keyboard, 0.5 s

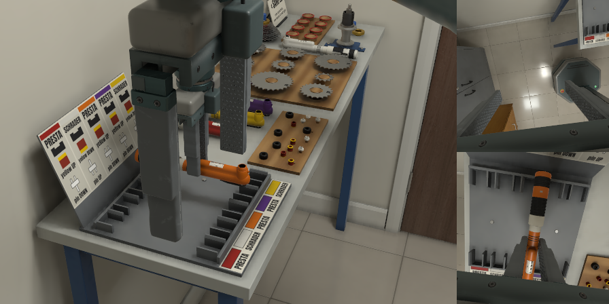R -54 607 930, 1 100 0, 37 0 93, 22. L -20 290 425, 0 100 0, 38 0 92, 128. Base. Camera 1542, 0 53 85, 100 -1 0

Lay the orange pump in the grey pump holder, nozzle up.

R> a2 f16 s6 x22
